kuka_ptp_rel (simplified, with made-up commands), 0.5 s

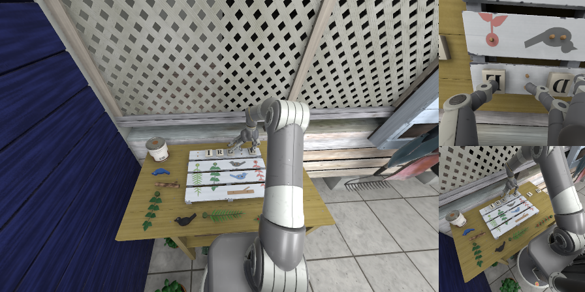R joints 12 47 9 80 -25 63 -109, 702 -77 82, 0 -1 -100, -1 100 -1, 56, tips 0 -41 176, 30 121 160, 0 39 178, -30 122 159. Torso joints 901. Base. Camera 21 153 810, 70 -4 -71, -6 -100 0

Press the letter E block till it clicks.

PTP_REL {A1 -0.14, A2 2.01, A3 -0.11, A4 -0.60, A5 0.16, A6 -1.52, A7 0.66}
GRIP(57.2)
SET_thumb({thumb_x 0.0, thumb_y -1.2, thumb_z -0.4})
SET_ring({ring_x 0.0, ring_y 0.3, ring_z -1.1})
